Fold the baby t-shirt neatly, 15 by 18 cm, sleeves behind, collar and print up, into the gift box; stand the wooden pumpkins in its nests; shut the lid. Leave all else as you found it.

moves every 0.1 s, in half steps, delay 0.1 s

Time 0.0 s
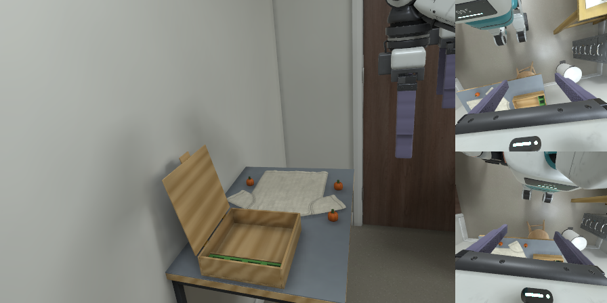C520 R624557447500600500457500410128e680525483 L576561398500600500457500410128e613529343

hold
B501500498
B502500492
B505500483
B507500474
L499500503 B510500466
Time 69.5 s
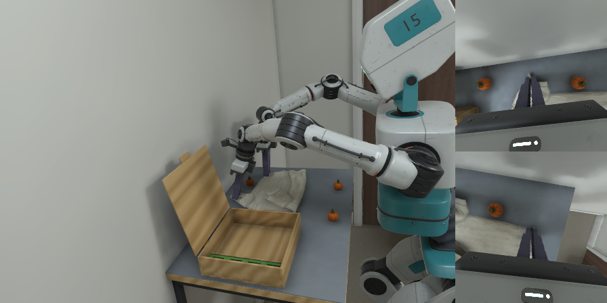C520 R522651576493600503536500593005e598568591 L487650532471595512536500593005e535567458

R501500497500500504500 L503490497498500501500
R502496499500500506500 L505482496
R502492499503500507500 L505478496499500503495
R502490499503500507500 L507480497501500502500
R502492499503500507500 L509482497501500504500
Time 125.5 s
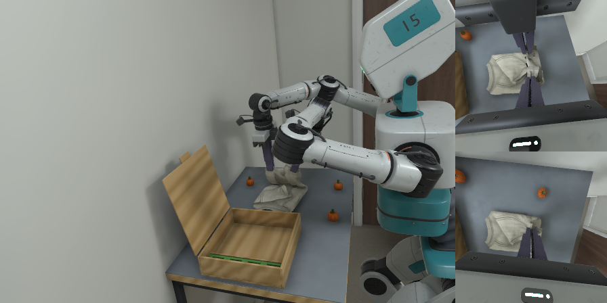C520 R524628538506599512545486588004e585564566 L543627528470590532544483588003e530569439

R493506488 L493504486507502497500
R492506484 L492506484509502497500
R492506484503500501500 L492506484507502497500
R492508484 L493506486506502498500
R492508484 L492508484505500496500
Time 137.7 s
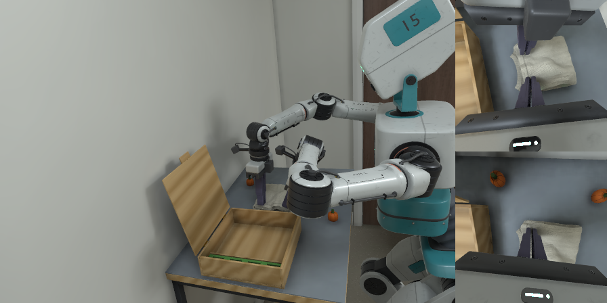C520 R510649511495600502547501588004e577577551 L530647502472589537547479586004e531585404

R501484504496500501505 L504486499498498501505
R502472506 L504476499498498501500
R503466507498500501504 L503468497498498501508
R505462509496498501500 L505466496496500501500
R506462511496498501503 L505466496496500500503e504476505
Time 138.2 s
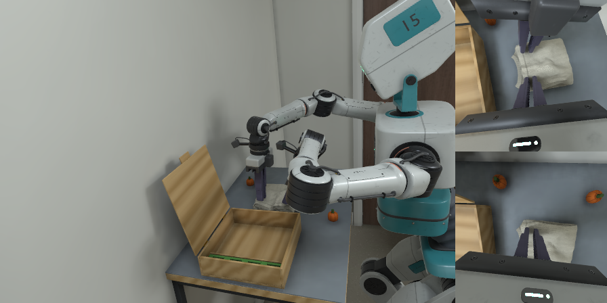C520 R511643512494600500547503588012e578574553 L531642501471589535545480587013e532582405

R507468512 L503470497e506476504
R509476512498498501500 L501476497497498499500
R509484518 L499484498496498500500
R512492527500498500505 L500490500496500500505
R518496538 L498492501497500499500
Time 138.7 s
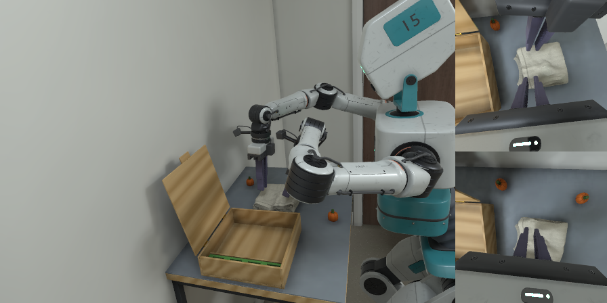C520 R513635516492600497545506589015e581569559 L532635501471590532544483588016e532577407

R524496547500498500500 L498492501497498499503
R527496554e527484556 L498492501495498498500
R529496560498498501504e532482558 L496492501495500498503
R532496563e536488561 L496494501495500498500
R533496567500498500500 L497496503495498498500
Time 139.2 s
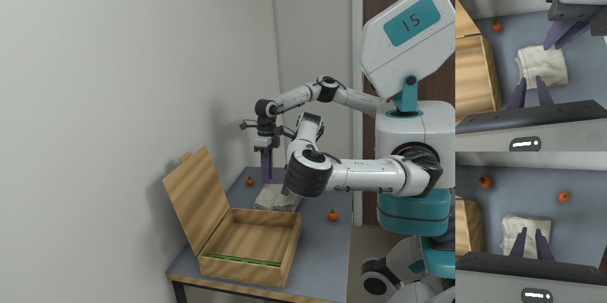C520 R519634529491600497544507590024e588565573 L531633501472592528544486589027e532575409

R533498565 L495496504494498496500
R532498563500498500505 L494496502494500496504
R529498555501498502500 L494496502495500498500
R526498548503498501500 L494498502495498498500
R521498539503498501500 L493500503494500496500
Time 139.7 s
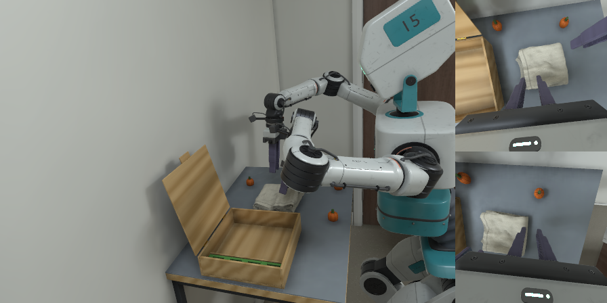C520 R528633546490599496542508590029e598564589 L530632502475594523542489590031e531574413

R517500530 L491500505493500494500
R517500517501498502500 L492500507493498494500
R518500508502498506504 L489500511493500494504
R521500505503500509500 L486502514493500492500
R526502501504500511506 L484502514493500492505
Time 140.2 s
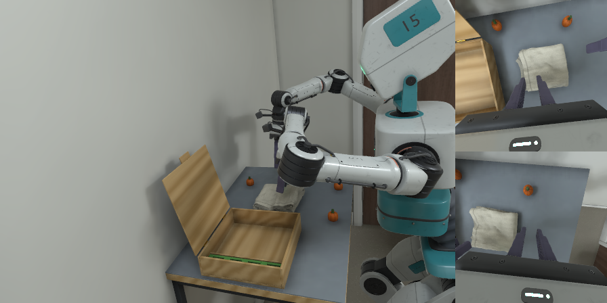C520 R534633553487599497540508591029e605564596 L528632503480597517541493591031e530573418

R533502498504500511500 L485500516493500492500
R537500495505500513500 L485500518493498492500
R536502493506498515500 L484500519493498492500
R536502493506498517500 L484500521493500492500
R537502491506500517500 L484500521493500492500
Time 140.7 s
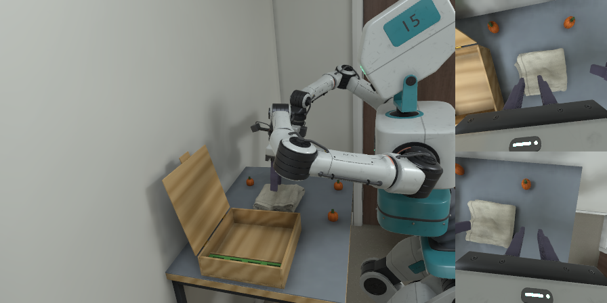C520 R543633553474597502539508592035e615561602 L523632508488599510540496592036e529573427

R535502491506500515503e531484508 L487500522493500492503
R531502493505500513500 L488500519493498494500
R527502492505502513500 L491500521496498495500
R519502495504502511500 L494500519497500497500
R513502495503500507500 L496500517495500498500
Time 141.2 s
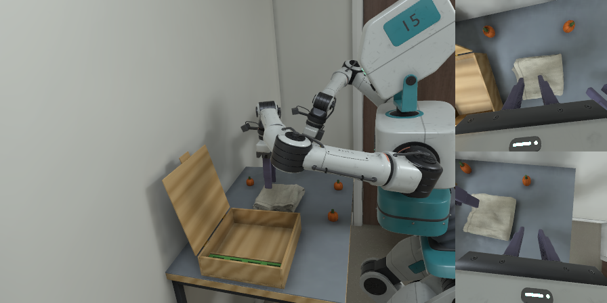C520 R552634550460591508538509592038e623558604 L520632514496600503539499592039e528573437

R507502497
L499500503
hold
hold
R494500489501500502500 L503500514
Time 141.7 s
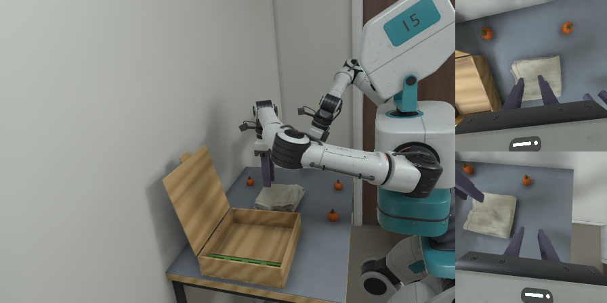C520 R554634550457590509537509592038e624558605 L519632516497600501539501592039e529573441

R490500478501500504500 L505502526
R489502476501500504500 L507502530498498501500
R490502478501500504500 L506504528496498500500
R490502478500500504500 L506504528
R490502478500500504500 L505506526497500499500
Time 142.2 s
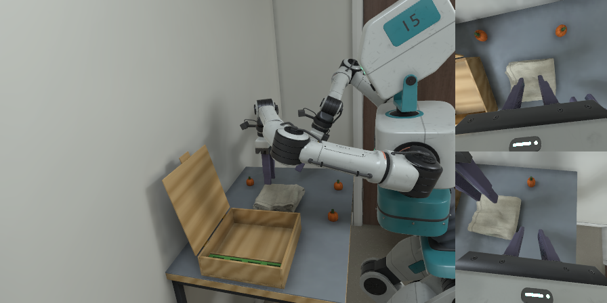C520 R551635545454588510537509592038e619556601 L520632522497600499538502592039e530573448

R490502480 L505506524
R491504482501500502500 L505506524498498501500
R493504481501500504500 L504508522496498501500
R494504483 L506508521
R493504486499500503500e490492485 L505508519498500501500
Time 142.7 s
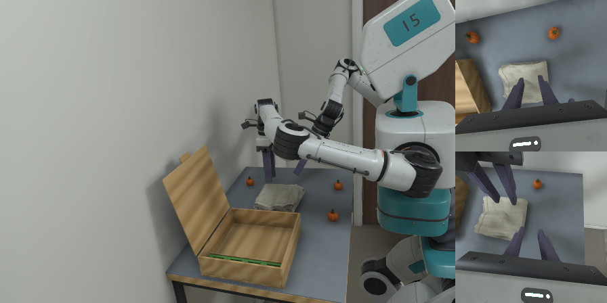C520 R549635539451587510537510592038e614555597 L522634529497600496537505593039e532574457

R493504486e488494485 L504508518498500501500
R493506486 L504508518498500501500
R493506488500500500500 L504508518498500501500
R493506488 L504510516498500501500
R493506488 L504512516498500501500
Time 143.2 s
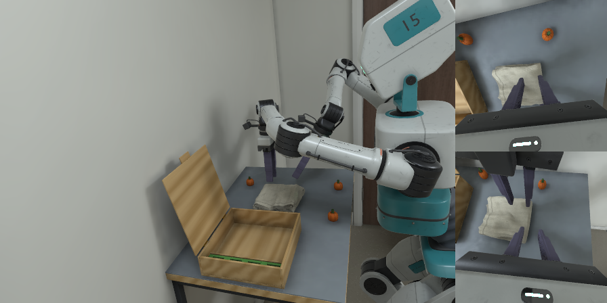C520 R547637536451586510537510592038e610554593 L523636534497600494537507592039e534575464

R494510489 L504514516498500501500
R494512489 L505516513496500501500
R492512490 L504516511
R493512492 L502516512
R494512496 L502514510498500501500
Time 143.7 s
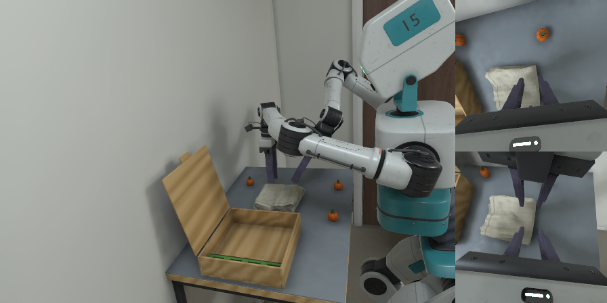C520 R545640533450586510537510592038e606555590 L524640538496600491537510592039e536577469

R497512497 L502514506
R497510499 L501512504
R500510500 L501510502
R500510500 L501510502
R500508500 L500510500
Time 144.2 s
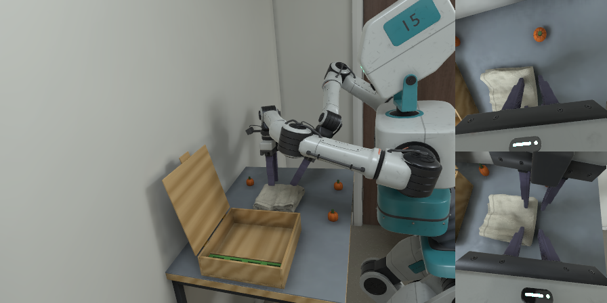C520 R544643532450586510537510592038e604557589 L525644539496599490537511592039e537579471

R498508501 L500508500
R500508500 L500506500
L500504500
hold
hold
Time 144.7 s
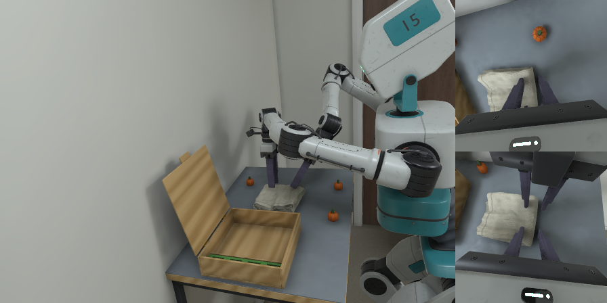C520 R544645532450586510537510592038e603558589 L525646539496599490537511592039e537580471

R498502501 L500504500
R498508501 L500510500
R496512501 L499514498
R496512501 L499514498
R498512501 L500514500
R498512501 L500514500
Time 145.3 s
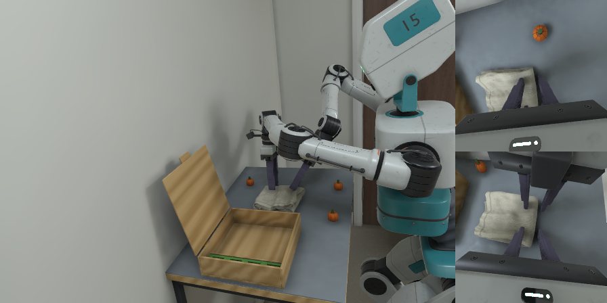C520 R543647532450586510537510592038e602559589 L525648539496599490537511592039e536581471

R496512500 L500512500
R496512500 L499512498
R498510501 L500510500
L500506500
hold
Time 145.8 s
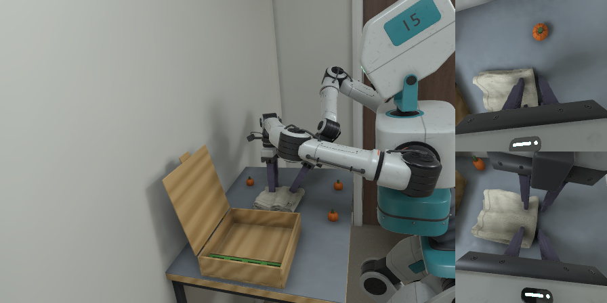C520 R542649532450586510537511592038e600560589 L525650539496599490537511592039e536582471

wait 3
R498506501
hold
hold
R500504500
hold
hold
R500504500500500500497 L500504500502500499496
R500506500 L500506500
R498506501502500499492 L500506500499500498492
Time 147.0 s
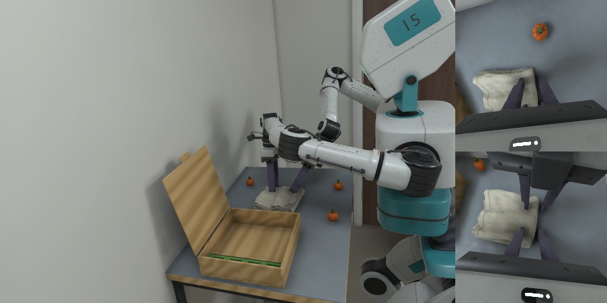C520 R542649532450586510537511592038e601561589 L525650539495599491537510592037e536582471

hold
hold
L500506500
R501506502499500498495 L500506500502500499495
R500506500 L500506500
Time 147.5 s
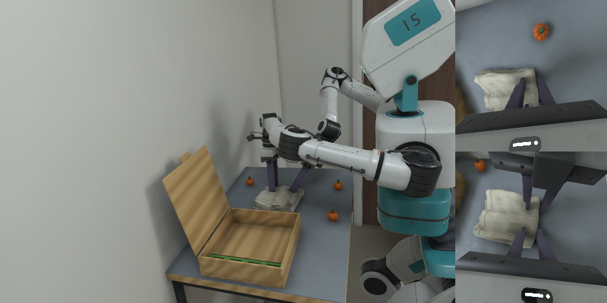C520 R542649532449586510537511592026e600560589 L524650539495599490537511592027e536582471

R500508500501502497495 L499508498502502499494
R499506498 L499506496
R499508498501500497495 L499506496499500498495
R499508498 L499508496
R499508496500500500494 L498508494499500498494
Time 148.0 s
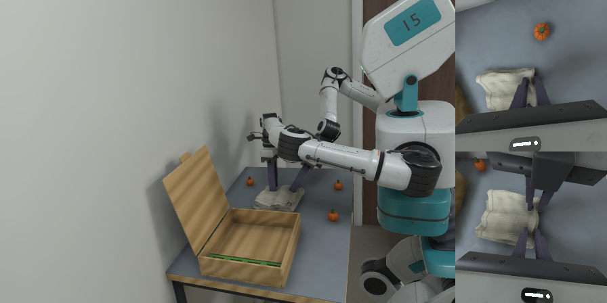C520 R542649531450586510537511592018e600561588 L524650538495599490537511592019e535582470

R499508496
R499508496501500497495 L496506495500500500494
R499508496 L495508493
R499508496499500498496 L495508493500500500497
R500508496 L495508493
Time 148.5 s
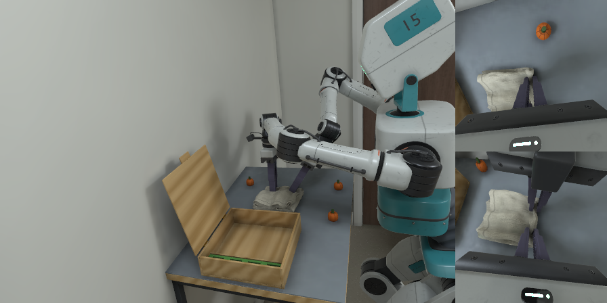C520 R541649530449586511538511592009e599560587 L524650537495599491537510592009e535581469

R499508496 L495508493
R499508496
R499508496 L498508494
L498508494
R501506497 L496506495
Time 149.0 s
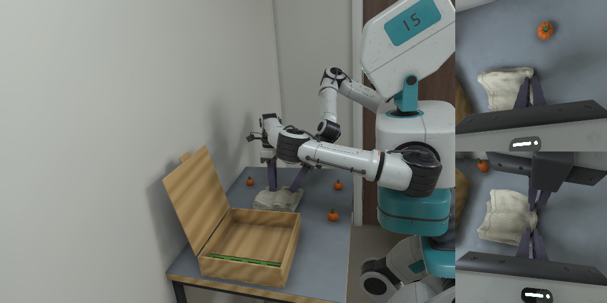C520 R541649529449586510538511592008e598561587 L524650536495599491538510592009e534581468

hold
R499508498
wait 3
R502502499501500497500 L497502497497500499500
R501494497500498496500 L497496497497500497500
R499490496500498496500 L499490496
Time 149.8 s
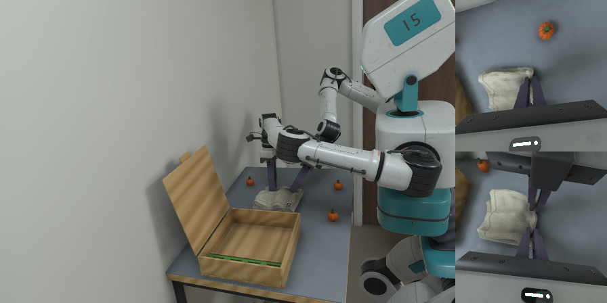C520 R541649529450586511538511592008e598560586 L524649536496599491538510592008e534581468

R499486496501500497500 L499486496
R499484496 L497484497502498499500
R499482496 L496484495
R499482496502500499500 L498482494502500499500
R498480494 L500480494
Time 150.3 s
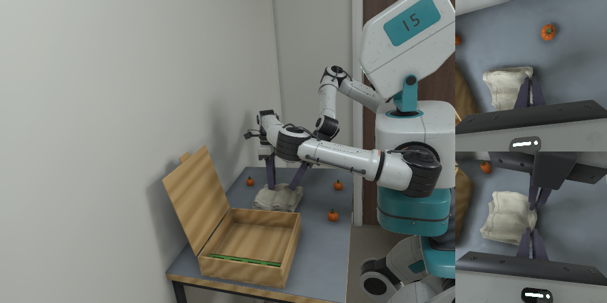C520 R541645528452587511537509592007e599559585 L523646535497600491537510592007e534579467

R497480493 L498480494
R495480493 L495478493502500499500
R495478491502500499500 L495476491
R496476489 L496476489
R495474487502500499500 L496476489502500499500
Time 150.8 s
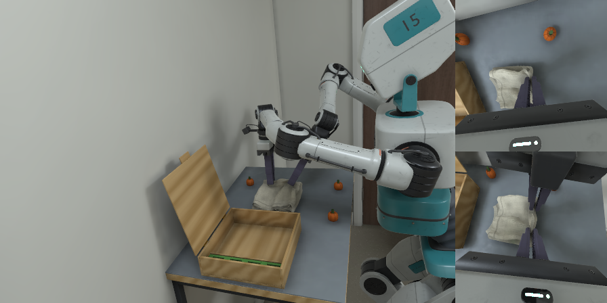C520 R540639526452587512537508592007e599556583 L522640533497600492537508592007e534577464

R495474487502500499500 L493474488
R493474488 L493474486
R493474486502500499500 L494476485502500499500
R494476485 L494476485
R494476485502500499500 L492476484502500499500
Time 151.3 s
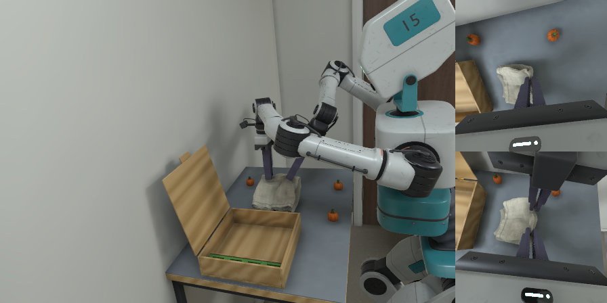C520 R538632522453587514537506593007e599553579 L521633529498600494537507593007e533573460

R493478486502500499500 L493478486
R494480485502500499500e501486478 L494480485501500497500
R494480485502500499500 L495480487
R493480486502500499500 L493480486502500499500
R493482486504500499500 L493480486504500499500
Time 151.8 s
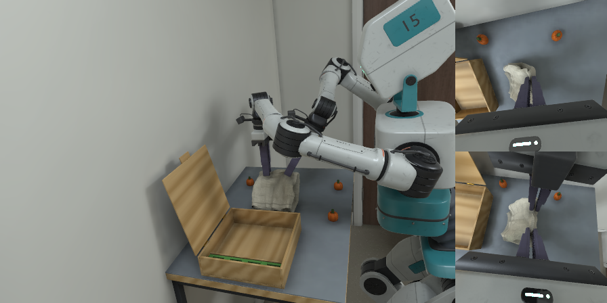C520 R536626518453587515538504593007e598550574 L519626525499600495538505593007e532571456

R494482483 L494482483
R494482483502500499500 L494482483502500499500
R493482486502500499500 L493482486502500499500
R492482484502500499500 L492482484502500499500
R492484484504500500500 L492484484504500499500
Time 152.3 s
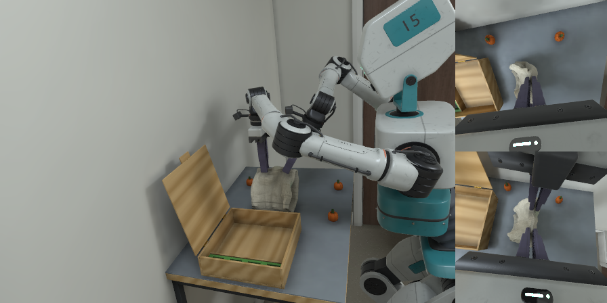C520 R534620514454587518538501593007e597548569 L517621521500600498538502593007e532569451

R496492489 L497492491
R499498496500500500500
hold
L500500500
R502500499
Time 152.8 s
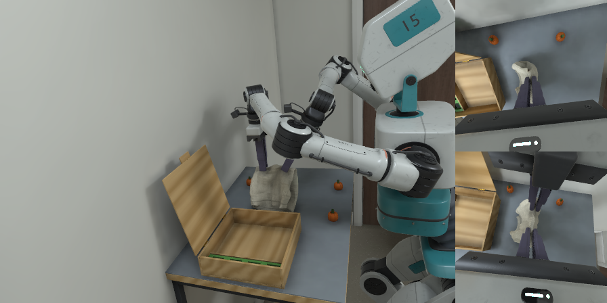C520 R533618512454587519538500593007e596548566 L516619519501600500538500593007e531569448

hold
hold
hold
R500492500e500492500 L500492500e500490500
R500478500e500478500 L500478500e500476500
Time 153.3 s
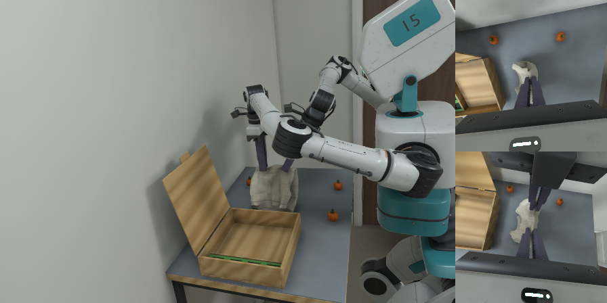C520 R534618511454587519538500593007e596548566 L516619519501600499538500593007e531569448

R500464500e500464500 L500464500e500464500
R500454500e502456499 L500454500e500456500
R500448500e502454499 L500448500e503452501
R500450500e502456499 L500450500e503454501
R500458500e500460500 L500458500e500460500
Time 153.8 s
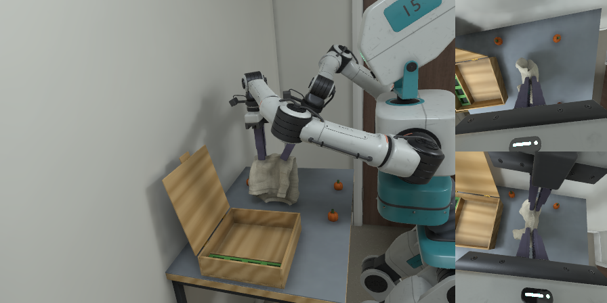C520 R533606511454587519538500593007e597538566 L516607519501600499538500593007e532559448

R500460500e500460500 L500462500e500460500
R500460500e500460500 L500462500e500460500
R500462500e500460500 L500462500e500462500
R500464500e500462500 L500462500e500462500
R500466500e498462501 L498466501e499464498
